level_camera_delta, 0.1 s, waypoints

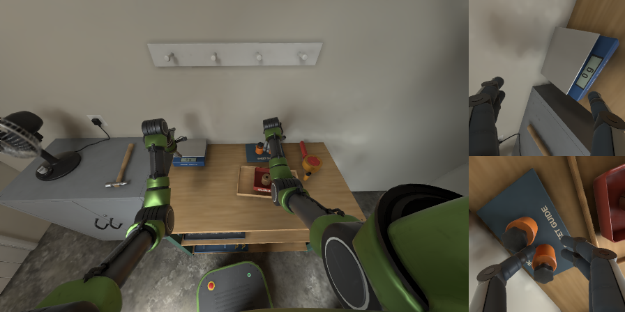R 214 720 680, 0 100 0, -42 0 -91, 38, tips 0 -26 144, 12 29 147, -12 29 146. L -315 601 597, -11 67 74, 25 74 -63, 126, tips 0 75 145, 12 -74 147, -12 -74 147. Base. Camera 819, 0 77 64, 100 0 0

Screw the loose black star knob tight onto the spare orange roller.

R507500526500497500503t500496501i500500500m500500500 L500500501 B500500500
